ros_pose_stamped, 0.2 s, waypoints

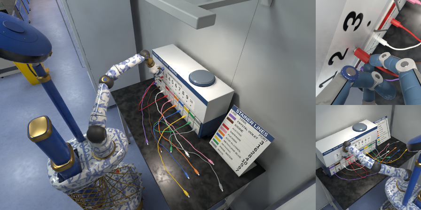R 651 297 1055, 45 -2 -89, -89 3 -45, 17, tips 0 28 102, 6 7 144, -10 7 146. Base. Camera 114 -739 1892, 31 64 -70, 88 -47 -3
pose: {position: {x: 0.6514, y: 0.2970, z: 1.0546}, orientation: {x: -0.676, y: 0.700, z: -0.166, w: 0.158}}
gripper: {position: 0.0168}
thumb: {thumb_x: 0.0000, thumb_y: 0.0281, thumb_z: 0.1020}
index: {index_x: 0.0062, index_y: 0.0067, index_z: 0.1436}
middle: {middle_x: -0.0100, middle_y: 0.0066, middle_z: 0.1456}
base: {forward: 0.0000, left: 0.0000, turn_left: 0.000}

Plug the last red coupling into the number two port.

pose: {position: {x: 0.6642, y: 0.2964, z: 1.0564}, orientation: {x: -0.676, y: 0.699, z: -0.168, w: 0.162}}
gripper: {position: 0.0170}
thumb: {thumb_x: 0.0000, thumb_y: 0.0280, thumb_z: 0.1018}
index: {index_x: -0.0123, index_y: -0.0027, index_z: 0.1307}
middle: {middle_x: 0.0083, middle_y: -0.0032, middle_z: 0.1340}
base: {forward: 0.0001, left: 0.0000, turn_left: 0.000}
